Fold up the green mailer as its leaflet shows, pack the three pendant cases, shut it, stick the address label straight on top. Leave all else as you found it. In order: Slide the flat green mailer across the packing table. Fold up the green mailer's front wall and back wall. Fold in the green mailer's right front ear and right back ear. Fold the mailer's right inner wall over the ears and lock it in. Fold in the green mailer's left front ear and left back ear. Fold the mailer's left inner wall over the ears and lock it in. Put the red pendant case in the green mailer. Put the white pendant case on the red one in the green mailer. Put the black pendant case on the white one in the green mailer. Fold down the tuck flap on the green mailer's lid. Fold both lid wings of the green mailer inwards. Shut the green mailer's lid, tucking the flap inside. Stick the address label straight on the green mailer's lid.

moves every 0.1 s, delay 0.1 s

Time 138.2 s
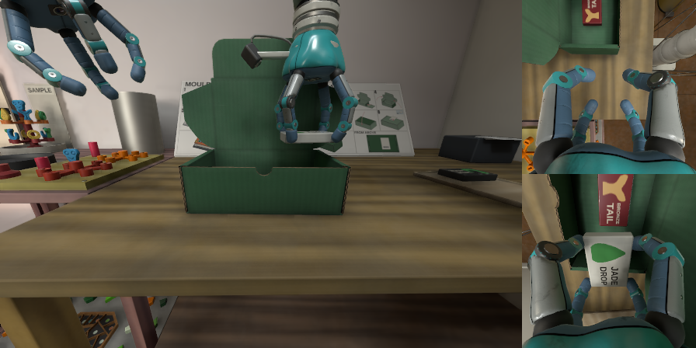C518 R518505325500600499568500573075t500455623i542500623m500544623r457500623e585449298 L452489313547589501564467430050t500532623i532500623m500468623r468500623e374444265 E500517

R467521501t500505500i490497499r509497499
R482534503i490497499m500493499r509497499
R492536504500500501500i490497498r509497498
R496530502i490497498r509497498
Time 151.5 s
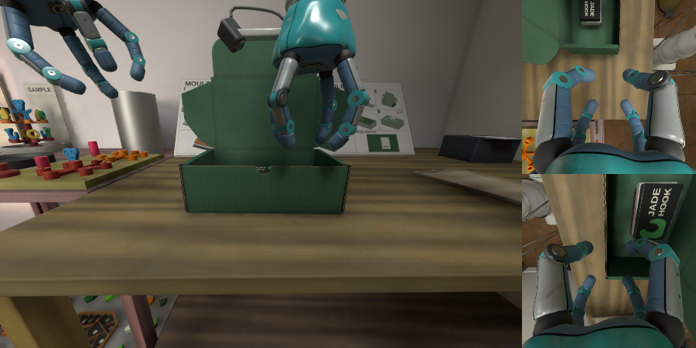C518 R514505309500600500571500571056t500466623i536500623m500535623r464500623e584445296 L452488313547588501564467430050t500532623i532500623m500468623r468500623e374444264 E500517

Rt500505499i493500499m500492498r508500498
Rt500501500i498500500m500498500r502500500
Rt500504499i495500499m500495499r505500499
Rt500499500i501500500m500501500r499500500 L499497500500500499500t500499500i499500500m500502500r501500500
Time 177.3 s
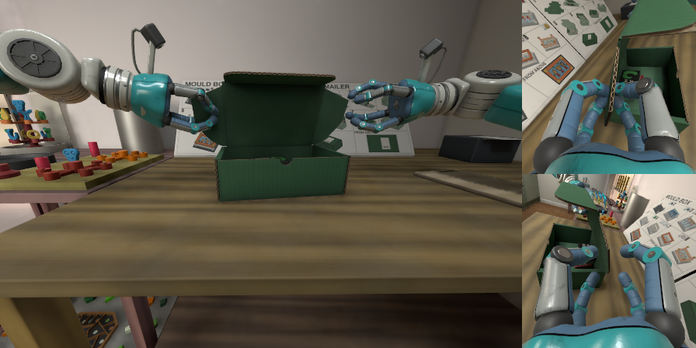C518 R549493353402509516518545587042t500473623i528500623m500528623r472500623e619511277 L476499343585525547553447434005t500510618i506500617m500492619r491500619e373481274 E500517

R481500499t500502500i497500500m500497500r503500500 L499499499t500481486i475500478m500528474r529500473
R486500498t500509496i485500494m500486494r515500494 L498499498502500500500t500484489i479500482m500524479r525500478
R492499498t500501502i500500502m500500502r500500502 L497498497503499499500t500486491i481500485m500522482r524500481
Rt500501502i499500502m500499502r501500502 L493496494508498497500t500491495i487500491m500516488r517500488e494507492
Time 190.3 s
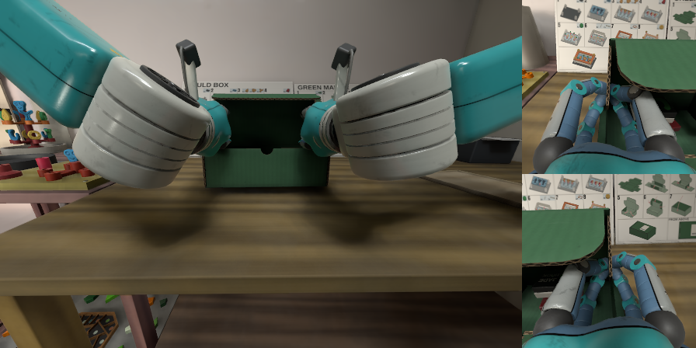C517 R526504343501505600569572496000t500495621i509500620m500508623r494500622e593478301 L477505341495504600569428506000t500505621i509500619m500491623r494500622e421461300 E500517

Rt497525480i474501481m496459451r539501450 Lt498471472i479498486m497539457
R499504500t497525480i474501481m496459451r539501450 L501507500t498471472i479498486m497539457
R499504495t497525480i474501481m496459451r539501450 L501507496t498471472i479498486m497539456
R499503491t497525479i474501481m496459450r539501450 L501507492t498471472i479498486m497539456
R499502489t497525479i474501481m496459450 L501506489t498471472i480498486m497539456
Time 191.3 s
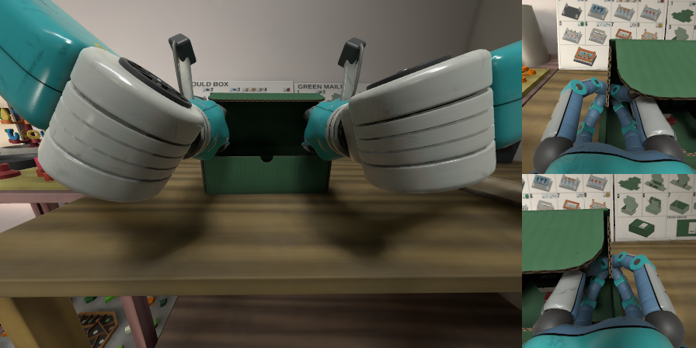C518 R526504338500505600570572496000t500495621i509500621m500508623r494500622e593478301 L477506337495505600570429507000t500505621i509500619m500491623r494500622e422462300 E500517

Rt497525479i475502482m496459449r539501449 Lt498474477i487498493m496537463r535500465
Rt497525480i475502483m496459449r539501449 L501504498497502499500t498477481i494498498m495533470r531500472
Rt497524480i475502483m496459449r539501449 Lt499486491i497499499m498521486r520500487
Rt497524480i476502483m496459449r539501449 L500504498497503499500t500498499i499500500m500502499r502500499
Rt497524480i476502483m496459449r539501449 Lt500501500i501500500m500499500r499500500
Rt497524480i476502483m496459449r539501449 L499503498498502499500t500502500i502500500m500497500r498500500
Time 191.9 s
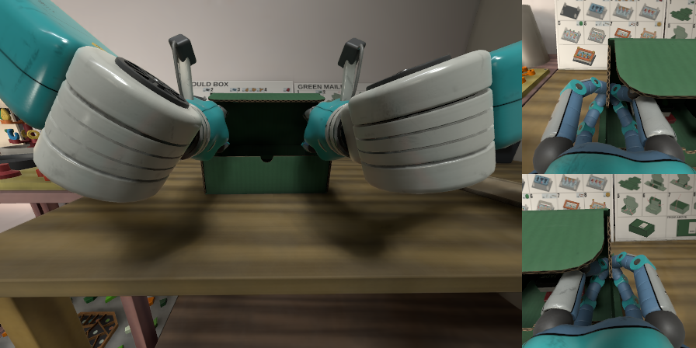C518 R526505338500505600569572496000t500495621i509500621m500508623r494500622e592478301 L477506336497505600570429506002t500506622i510500620m500491623r493500623e422461299 E500517

R499500499t497524480i476502483m496459448r539501449 L500502496499503500500t500499499i499500499m500500499r501500499
Rt497524481i476502484m496459449r539501449 L500500489499504500500t500499499i500500499m500500499r500500499
Rt497524480i476502484m496459448r539501449 L500499481499504499500t500508499i509500501m500492499r490500499
Rt496524480i476502484m496459448r539501449 L499499475499505499500t500511500i513500502m500491499r488500499
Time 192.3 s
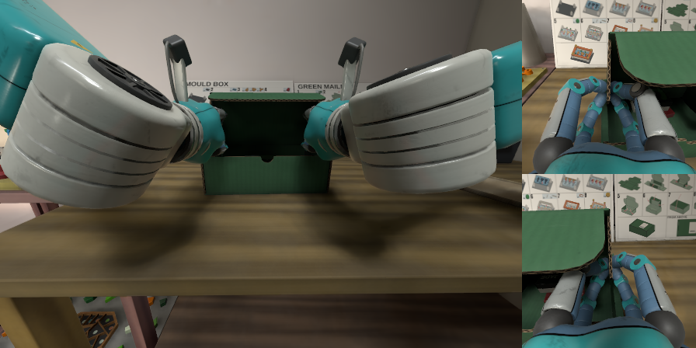C518 R526504338500505600569572496000t500495621i509500621m500508623r494500622e593478301 L477507335500507600571430505007t500509622i512500620m500488623r491500623e421461299 E500517

Rt496524481i476502484m496459448r539501449 L491498476498506499500i511500502m500492500r490500500
Rt496524481i476502484m496459448r539501449 L475496485497505498500t500508501i509500502m500493501r492500501
Rt496524481i477502484m496459448r539501449 L470496494495502496500i503500501m500496501
Rt496524481i477502485m496459448r539501449 L479496501491496493500i499500501
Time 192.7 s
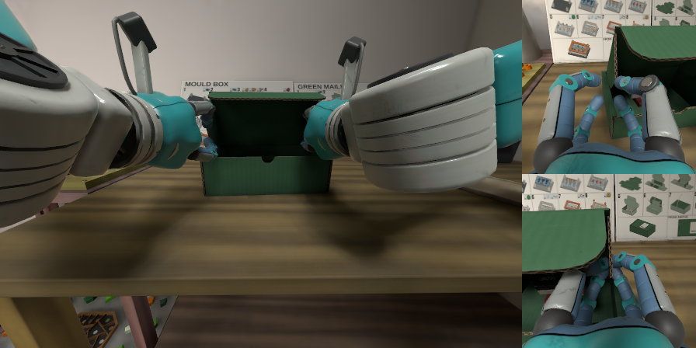C518 R526504338500505600569572496000t500495621i509500621m500508623r494500622e593478301 L474507325508509599570429501026t500519622i523500622m500480623r481500622e414459297 E500517

Rt496524481i477502485m496459448r539501449 L490495504488492491500t500503500i499500500m500497500r497500500e484491493
Rt496524481i477502485m496459448r539501449 L494495505486491491500
Rt496524481i477502485m496459448r539501449 L494495505486491491500i501500500r498500500
Rt496524481i477502485m496459447r539501448 L494495505487490490500
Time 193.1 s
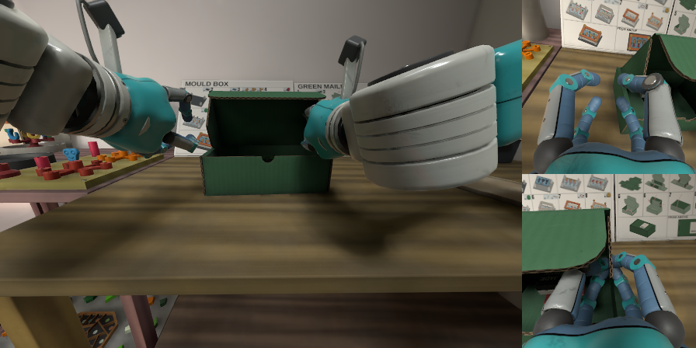C518 R526504338500505600569572496000t500495621i509500621m500508623r494500622e593478301 L465505326502525597560422519035t500524623i524500623m500476623r477500623e405455294 E500517

Rt496524481i477502485m496459447r539501448 L495496505487490490500t500502500i503500500m500498500r497500500
Rt496524481i477502485m496459447r539501448 L495496505487490490500
Rt496524481i478502485m496459447r539501448 L494495505487491491500
Rt496523482i478502486m496459447r539501449 L494495505487491491500
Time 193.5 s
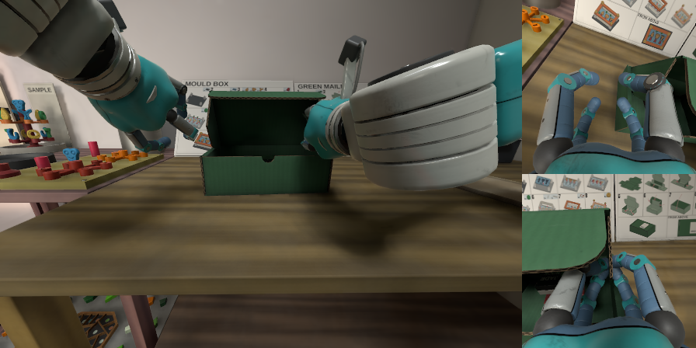C518 R526504338500505600569572496000t500495621i509500621m500508623r494500622e593478301 L463504328494542590545420540038t500526623i526500623m500474623r475500623e401453291 E500517

Rt496523482i478502486m496459447r539501449 L495494505487491491500t500503500i503500500m500497500r497500500
Rt496523482i478502486m496459447r539501449 L495494505486491490500
Rt496523482i478502486m496459447r539501448 L496494505487490490500
Rt496523481i478502486m496459446r539501448 L497493504487490491500
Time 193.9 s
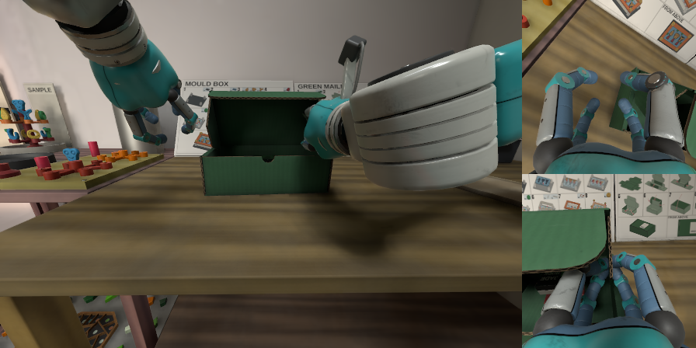C518 R526504338500505600569572496000t500495621i509500621m500508623r494500622e593478301 L460502330489563577524426563043t500528623i529500623m500472623r472500623e396451288 E500517

Rt496523482i478502486m496459447r539501448 L498492504487491491500t500502500i502500500m500498500r498500500
Rt496523482i478502486m496459446r539501448 L499491504487491490500m500498500
Rt496523482i478502486m496459446r539501448 L501489503486491490500t500504500i504500500m500496500r496500500
Rt496523482i478502486m496459446r539501448 L503487502487490491500
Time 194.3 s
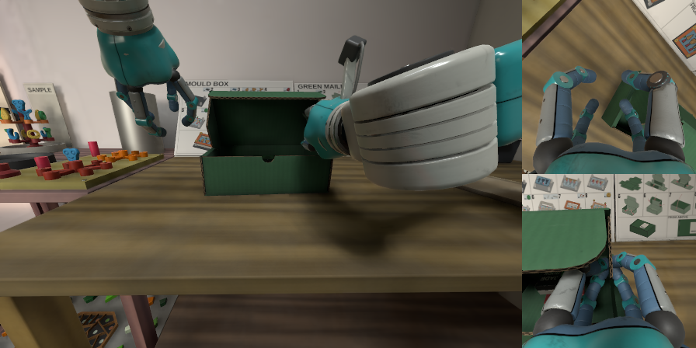C518 R526504338500505600569572496000t500495621i509500621m500508623r494500622e593478301 L459500332490578562503438579047t500530623i531500623m500470623r470500623e394449287 E500517

Rt496523482i478503486m496459446r539501448 L505486501487490491500t500504500i504500500m500495500r495500500
Rt496523482i479503486m496459446r539501448 L507485501487491491500
Rt496523482i479503487m496459446r539501448 L507484502487491490500t500505500i505500500m500495500r495500500
Rt496523482i479503487m496459446r539501448 L506485502487491490500
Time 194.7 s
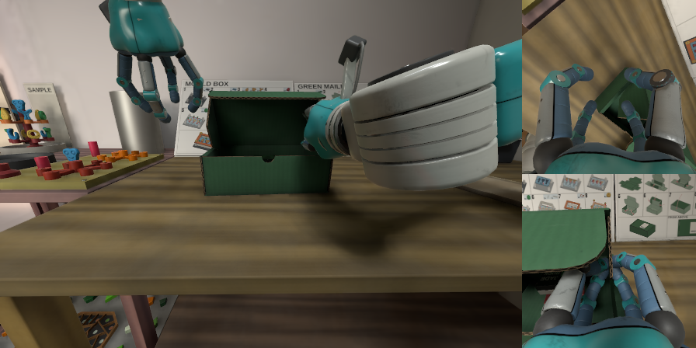C518 R526504338500505600569572496000t500495621i509500621m500508623r494500622e593478301 L462495332494590543483456588056t500535623i535500623m500465623r465500623e396448287 E500517

Rt496523482i479503487m496459446r539501448 L506485501487490491500t500505500i505500500m500495500r495500500
Rt496523482i479503487m496459446r539501448 L506485501487490491500
Rt496523482i479503487m496459446r539501448 L506485501487491491500t500504500i505500500m500495500r495500500
Rt496523482i479503487m496459446r539501448 L506485501487491490500
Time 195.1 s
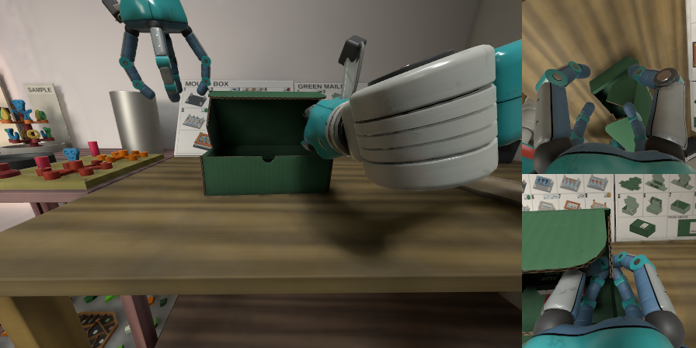C518 R526504338500505600569572496000t500495621i509500621m500508623r494500622e593478301 L465489333503597525465478591066t500540623i539500623m500461623r460500623e399448288 E500517

Rt496523482i479503487m496459446r539501448 L507485501487490490500t500505500i505500500m500495500r495500500
Rt496523482i479503487m496459446r539501447 L507486501486490491500e508498503
Rt496523482i479503487m496459446r539501447 L508487502487491491500t500505500i505500500m500495500r495500500
Rt496523482i479503487m496459446r539501447 L511487502487491490500
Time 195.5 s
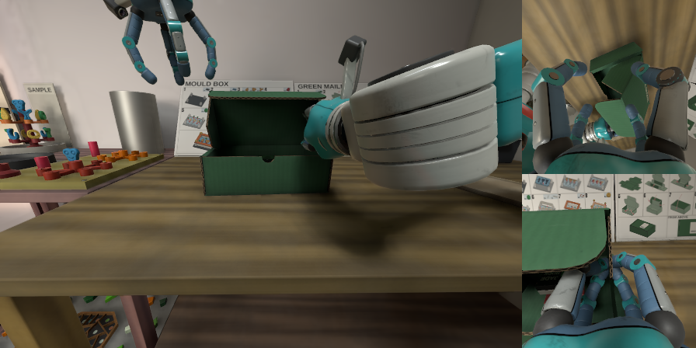C518 R526504338500505600569572496000t500495621i509500621m500508623r494500622e593478301 L468483333516599506451502587076t500545623i544500623m500456623r456500623e402448290 E500517

Rt496523482i479503487m496459446r539501447 L516490503487490490500t500504500i505500500m500495500r495500500
Rt496523482i479503487m496459446r539501447 L524493504487490491500
Rt496523482i479503487m496459446r539501447 L534498505487491491500t500504500i504500500m500496500r496500500
Rt496523482i479503487m496459446r539501447 L545503507488492491500
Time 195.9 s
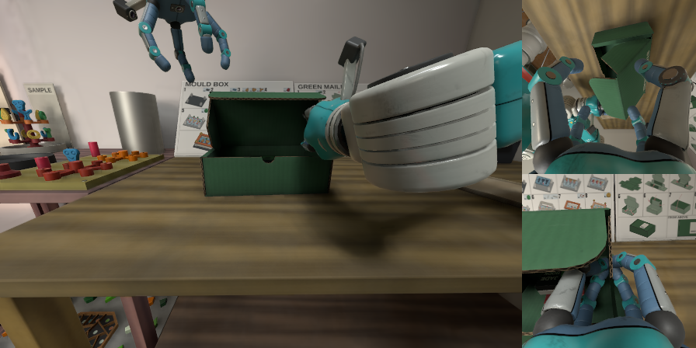C518 R526504338500505600569572496000t500495621i509500621m500508623r494500622e593478301 L474479334529595492442524578084t500549623i548500623m500452623r451500623e408449293 E500517

Rt496523482i479503487m496459446r539501447 L551507508489492491500t500505500i505500500m500495500r495500500
Rt496523482i479503487m496459446r539501447 L553508508489491492500e543510508
Rt496523482i479503487m496459446r539501447 L547507508490492493500e542508505
Rt496523483i479503488m496459446r539501447 L536504506493495494500r499500500e533507502
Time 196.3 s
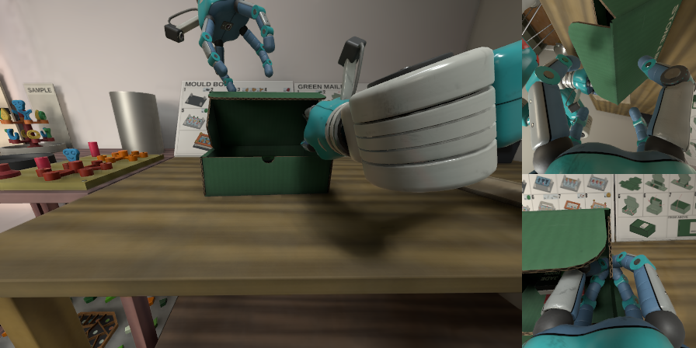C518 R526504338500505600569572496000t500495621i509500621m500508623r494500622e593478301 L497481338545587478437548561094t500554623i553500623m500446623r446500623e426454298 E500517

Rt496523483i479503488m496459446r539501447 L522502503496496496500
Rt496523483i479503488m496459446r539501447 L509500501498498498500
Rt496523482i479503487m496459446r539501447
Rt496523482i479503487m496459446r539501447
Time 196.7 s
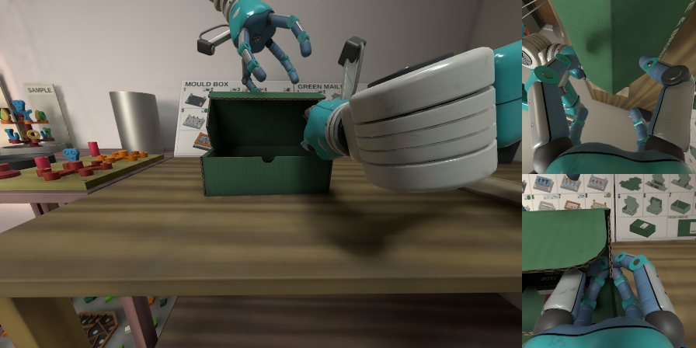C518 R526504338500505600569572496000t500495621i509500621m500508623r494500622e593478301 L507483340551582475437556553096t500555623i554500623m500445623r445500623e436456299 E500517

Rt496523482i479503487m496459446r539501447
Rt496523482i479503487m496459446r539501447
Rt496523482i479503487m496459446r539501447 L500499499
Rt496523482i480503487m496459446r539501447 L500503498500499500500
Rt497519486i483502490m497461455r536501459 L499508497
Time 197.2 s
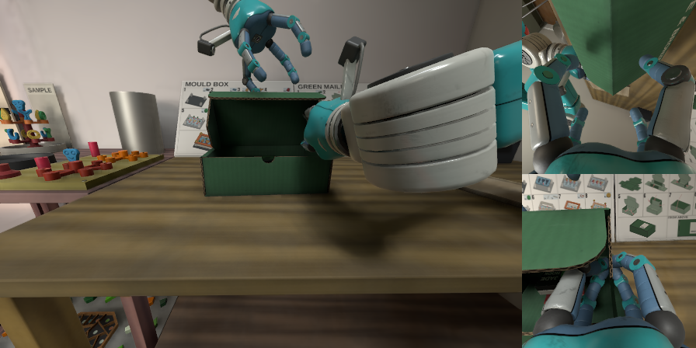C518 R526504338500505600569572496000t500495621i509500621m500508623r494500622e593478301 L507483340551582475437556554096t500555623i554500623m500445623r445500623e436456299 E500517

R500502499498499500500t499508496i493501497m498481488r518501488 L499511497500498500500
R500501499498498500500t500499500i501500500m500501500r499500500 L500510497
R501501499498497499500t500498500i502500500m500502500r498500500 L500506498
R502500500498496499500t500501499i499500500m500499499r501500499
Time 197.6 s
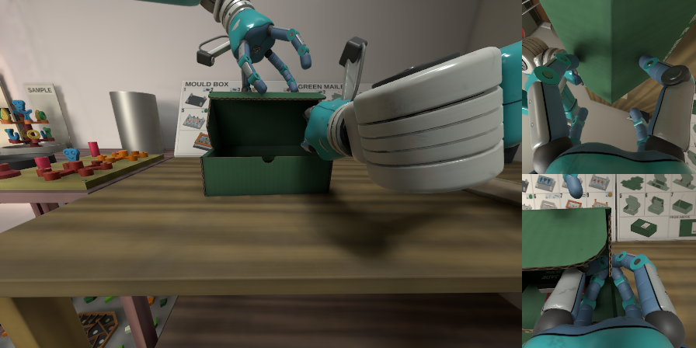C518 R526504338498506600569572497003t500493622i510500621m500510624r492500623e593478300 L507488339552582476436556552096t500555623i554500623m500445623r445500623e432459300 E500517

R502499500499496499500t500500499i500500499m500500499r500500499
R502498500500496499500t500498499i502500499m500502499r498500499
R502497498500496500500t500487501i513500501m500513499r487500500
R503496494500496500500t500484501i516500502m500515499r484500500
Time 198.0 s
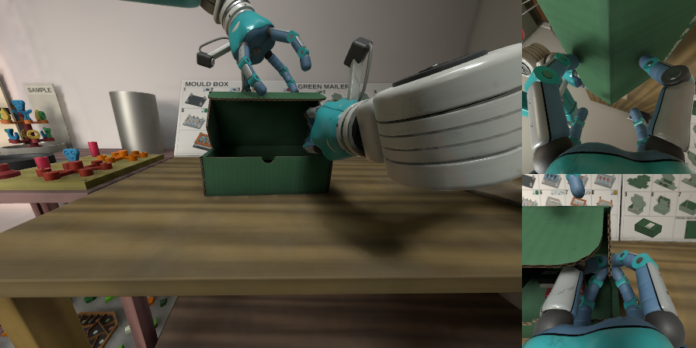C518 R526505338493507600571571500006t500492621i512500621m500511624r491500622e597476299 L507488339552582476436556552096t500555623i555500623m500445623r445500623e432459300 E500517

R504496485499496500500t500488501i512500502m500512499r489500501
R505496477499496500500t500496501i502500501m500504500r496500501
R509497476500496500500m500499501
R513498480500497500500i497500500
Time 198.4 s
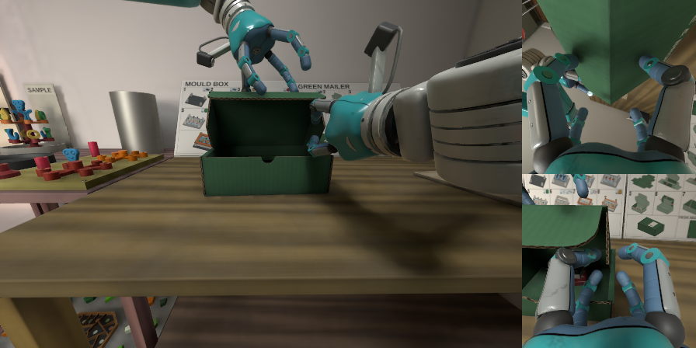C518 R528504331486508599571571505033t500477623i524500623m500524623r478500623e601475298 L507488339552582476436556552096t500555623i555500623m500445623r445500623e432459300 E500517

R513499489t500501500
R512499497500499500500
R511498501 Li499500501
R510498502e508489495 L500499499
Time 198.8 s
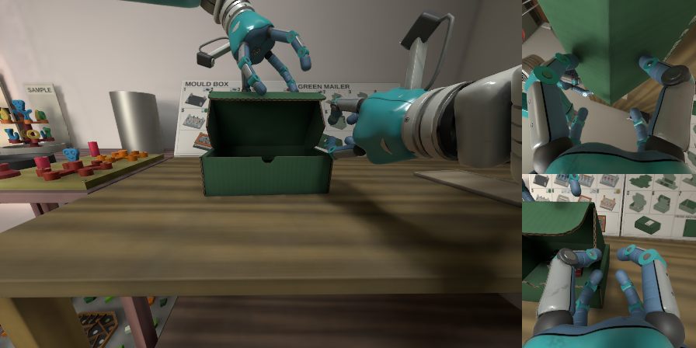C518 R534504328483508598571571506031t500478623i522500623m500522623r478500623e607474295 L507488339552582476436556552096t500555623i555500623m500445623r445500623e432459300 E500517

R505501500500498500500e493470501
R506502499e472443505
R516497505501499500500e475435498
R526493513501498500500e503455485 Lt500500501
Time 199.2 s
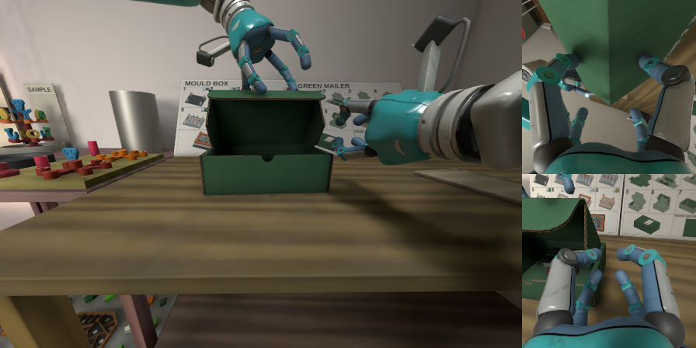C518 R537504328481507598570571509030t500478623i522500623m500522623r478500623e604460294 L507487339552582476436556552096t500555623i555500624m500445623r445500623e432459300 E500517

R528495515500497500500e527482479
R521497512499497500500e533499480 Li500500499
R512498507499497499500e526505484 Lt500499500
hold
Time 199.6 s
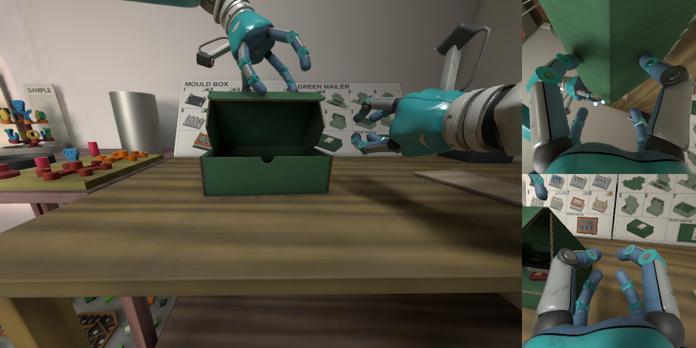C518 R547503334477507597570571511030t500478623i522500623m500522623r478500623e611449287 L507488339552582476436556552097t500555624i554500623m500445623r445500623e432459300 E500517

hold
hold
hold
R500498499 L500502498503499500500
L500506497507499500500t500499500
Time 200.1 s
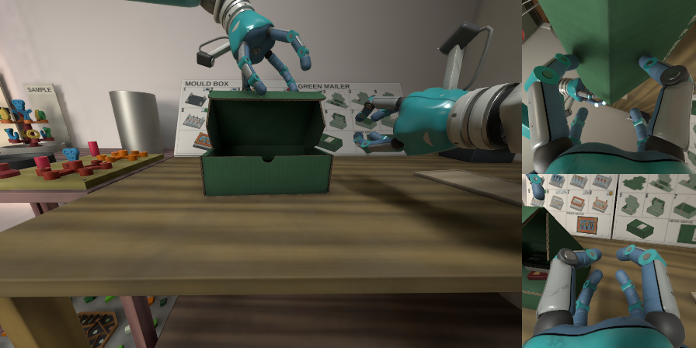C518 R548502335476508597570570512030t500478623i522500623m500522623r478500623e614450285 L507488339552582476436556552096t500555623i554500623m500445623r445500623e432459300 E500517

L500511496510500501500
L500514495512500501500
L500515496513500500500i500500501
L500515497512500500500e483501498
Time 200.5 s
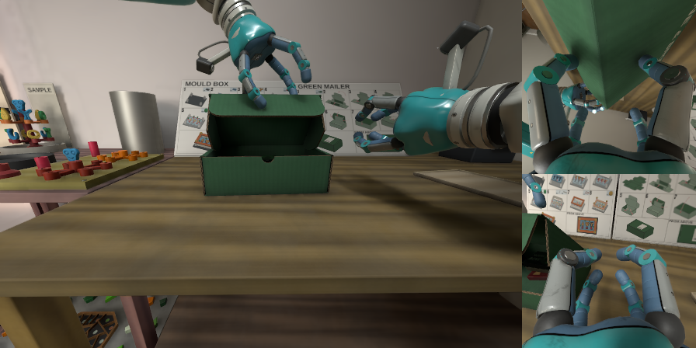C518 R548502335476508597570570512030t500478623i522500623m500522623r478500623e614450285 L507492338551585488435547559096t500554623i555500623m500445623r445500623e425460300 E500517

L500516497511500500500e486498498
L500515496511500500500e486501498
L500513497510500500500
L500510498507500500500t500501500
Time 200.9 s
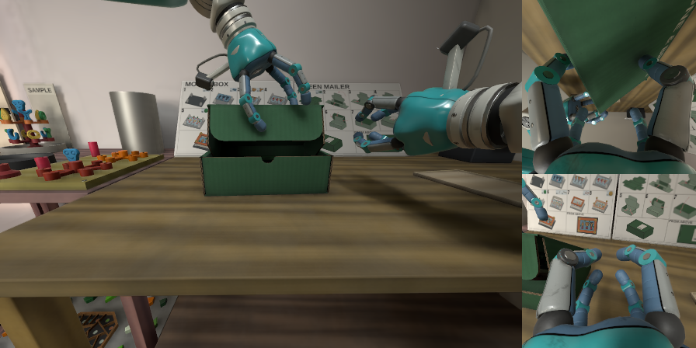C518 R548502335476508597570570512030t500478623i522500623m500522623r478500623e614450285 L507498337550587501434537566095t500554623i556500623m500445623r445500623e419460299 E500517

L500505499i498500500
Li497500500
hold
hold
L500505499503500500500i496500500
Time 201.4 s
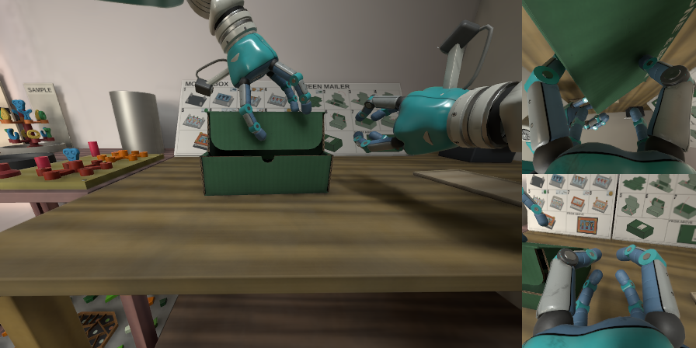C518 R548502335476508597570570512030t500478623i522500623m500522623r478500623e614449285 L507500336550586509434531569096t500554623i556500623m500445623r445500623e417460298 E500517

L500509497507500500500
L499512494510500500500t500502500
L499514493509500500500i496500500
L499511493501500500500i495500500
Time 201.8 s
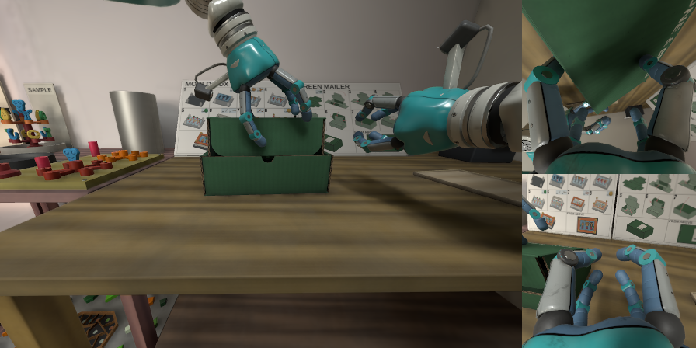C518 R548502335476508597570570512030t500478623i522500623m500522623r478500623e614449285 L508502336549586515434525571096t500554623i556500623m500445623r445500623e415459298 E500517

L498508493491500500500
L498505492485500499500
L498504490484499499500t500499501
L500506487485499499500i494500501e503507502
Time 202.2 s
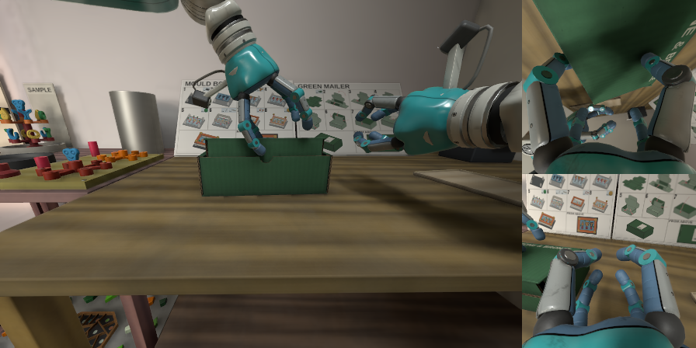C518 R548502335476508597570570512030t500478623i522500623m500522623r478500623e614449285 L507506333549586514435526571098t500557623i556500623m500445623r445500623e414461298 E500517

L501507486487500499500t500497501i497500501
L501506489490500500500t500496500i501500500
L500506493492500500500i503500500
L500507495
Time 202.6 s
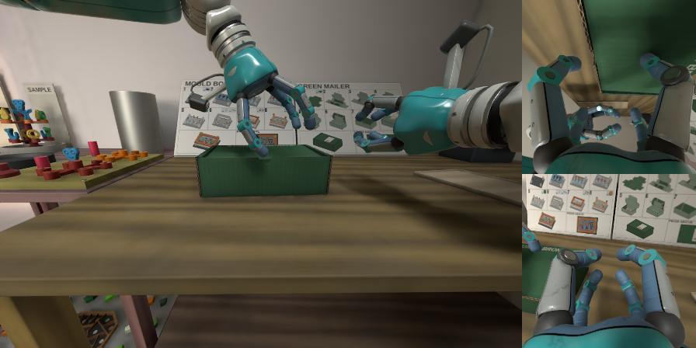C518 R548502335476508597570570512030t500478623i522500623m500522623r478500623e614449285 L507507328550586498435539565097t500555623i552500623m500445623r445500623e415463298 E500517

L500504496i502500500
L501494494500500500500
L500483494504499499500t500496501i497500500m500504500r504500500
L495477499506499499500t500495500i493500500m500507500r508500500
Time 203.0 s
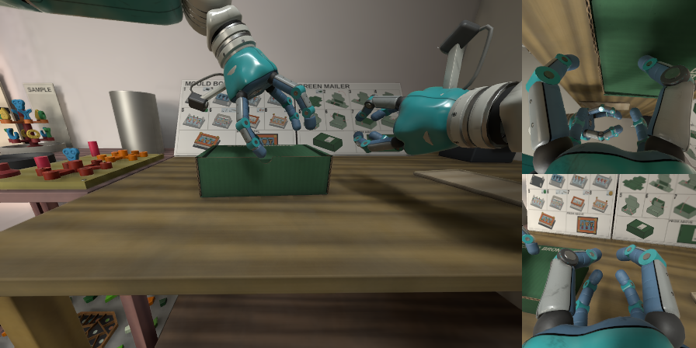C518 R548502335476508597570570512030t500478623i522500623m500522623r478500623e614449285 L507507326549587496435540564095t500553623i554500623m500445623r445500623e415463298 E500517

L490481502505500501500t500485499i478500498m500522498r523500498
L488489504t500498500i495500500m500505500r505500500
L489493505501500501500t500498500i497500500m500504500r503500500
L488496505501500501500t500501500i492500499m500508499r508500499
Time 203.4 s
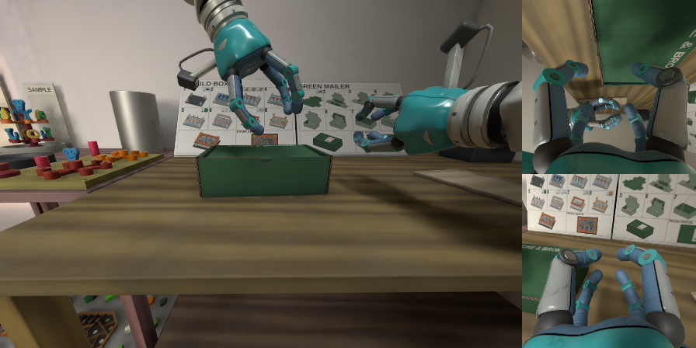C518 R548502335476508597570570512030t500478623i522500623m500522623r478500623e614449285 L505500327549587503434535567072t500544623i542500623m500458623r459500623e412459297 E500517

L488497505501500501500t500485497i472500493m500528493r527500493
L488498505500500502500t500495500i497500500m500502500r502500500e494495497
L488497505t500496501i502500502m500498502r498500502e494495497
L489497505501500501500t500498501i508500503m500492503r492500503
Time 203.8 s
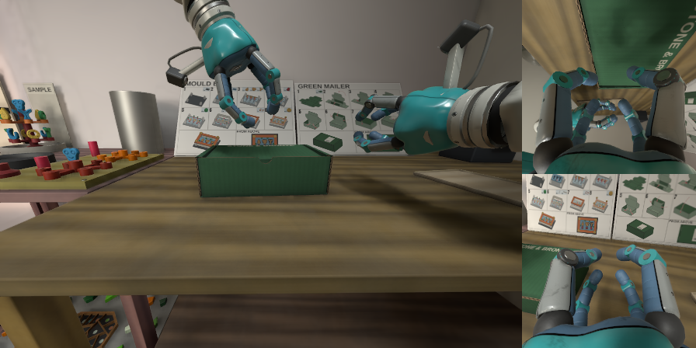C518 R548502335476508597570570512030t500478623i522500623m500522623r478500623e614449285 L499499329548588504434533567052t500537622i527500620m500473620r473500620e409458296 E500517

L488498505501500501500i499500501m500502501r502500501
L488498505500500502500t500495500i497500500
L488497505500500502500t500495500i495500500m500505500r505500500
L489497505t500495500i495500500m500505500r505500500
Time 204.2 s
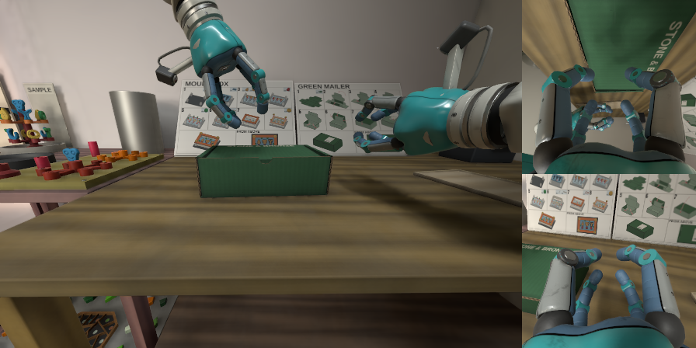C518 R548502335476508597570570512030t500478623i522500623m500522623r478500623e614450285 L493499332545589504433531567053t500534623i532500623m500468623r468500623e407457295 E500517

L488498505501500501500t500492500i495500500m500505500r505500500
L488498505501500502500t500495500i495500500m500505500r505500500
L488497505t500492500i495500500m500505500r505500500
L489497505t500495500i495500500m500505500r505500500
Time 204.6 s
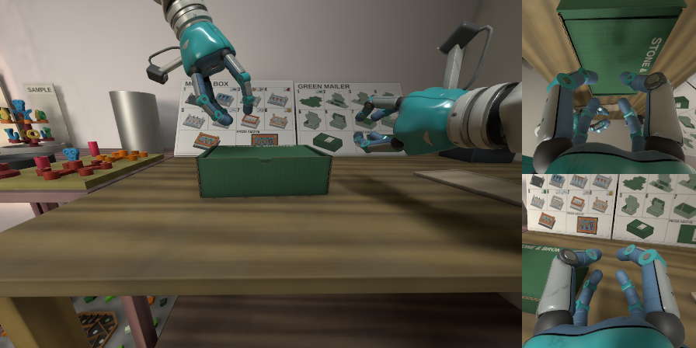C518 R548502335476508597570570512030t500478623i522500623m500522623r478500623e614450285 L488498335543590505432529567039t500526623i527500623m500474623r474500623e404457294 E500517

L489498505500500501500t500492500i491500500m500506500r508500500
L488498505501500502500t500495500i495500500m500505500r505500500
L489498504t500495500i494500500m500506500r505500500
L491498503500499501500t500495500i494500500m500506500r505500500
